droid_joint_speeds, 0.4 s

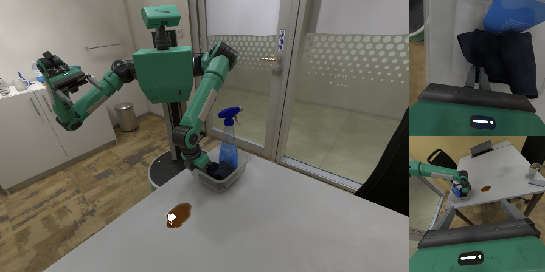R joints 45 45 -4 120 -93 82 5, 560 -246 1102, 53 73 -43, 75 -64 -16, 110. L joints 107 7 -144 66 -54 70 173, 695 171 777, -13 25 -96, 73 68 8, 9. Torso joints 518. Camera 1304 172 1322, -86 2 -51, 6 100 -6

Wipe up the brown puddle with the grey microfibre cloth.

[0.00, 0.00, 0.00, 0.00, 0.00, 0.00, 0.00, 0.00, 0.00, 0.00, 0.00, 0.00, 0.00, 0.00, 0.00, 0.93, 0.000]
